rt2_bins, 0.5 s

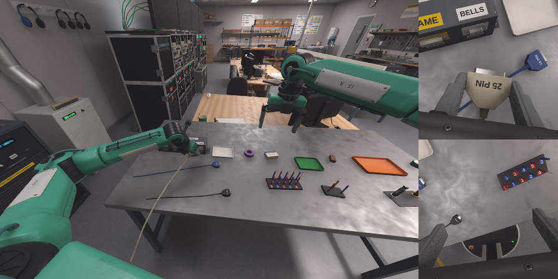R 653 -99 320, 0 0 -100, 0 -100 0, 110. L 641 258 115, 49 -14 -86, -27 -96 0, 54. Camera 140 25 607, 77 22 -60, 28 -96 0

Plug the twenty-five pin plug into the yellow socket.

0 128 128 128 128 128 128 0 147 178 83 128 129 195 152
